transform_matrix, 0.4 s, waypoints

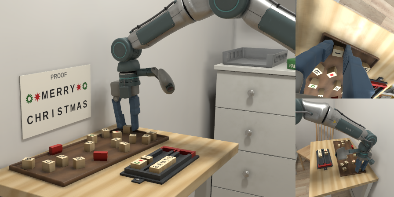R 703 -63 27, -10 0 -99, -99 -7 10, 30. Camera 57 1133 394, 44 -88 -20, -89 -45 1
matrix: 0.065 -0.992 -0.104 0.703 -0.998 -0.065 -0.003 -0.063 -0.004 0.104 -0.995 0.027; gripper: 0.030

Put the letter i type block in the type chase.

matrix: 0.065 -0.993 -0.101 0.703 -0.998 -0.065 -0.010 -0.063 0.004 0.101 -0.995 0.027; gripper: 0.015
